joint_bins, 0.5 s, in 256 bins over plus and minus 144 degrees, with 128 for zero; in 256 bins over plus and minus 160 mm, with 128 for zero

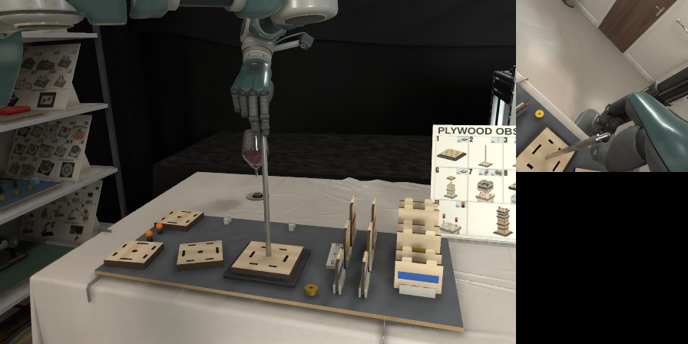R joints 89 50 -98 84 106 -114 -153, 470 -288 332, 1 1 -100, -99 -16 -1, 9, tips 14 34 124, 24 59 125, 6 56 124, -10 43 56, -22 42 51. Torso joints 803. Base. Camera -344 -565 498, 90 32 -29, 32 -95 -5

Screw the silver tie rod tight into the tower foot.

129 128 126 129 126 128 124 35 129 126 129 128 129 128 128 132 129 128 125 135 128 125 134 129 128 128 128
